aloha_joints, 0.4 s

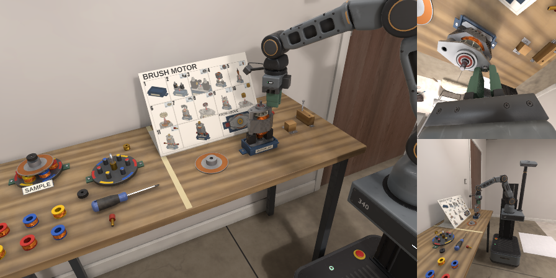R joints 64 19 98 0 64 166, 259 -402 176, -1 1 -100, -77 -64 0, 15. Torso joints 433. Base. Camera 777 345 634, -29 -78 -56, -92 39 -6
[1.111, 0.326, 1.708, 0.000, 1.124, 2.903, 0.16, 0.433, 0.000, 0.000, 0.000]

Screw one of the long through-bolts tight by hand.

[1.130, 0.348, 1.681, 0.004, 1.128, 2.026, 0.26, 0.433, 0.000, 0.000, -0.001]
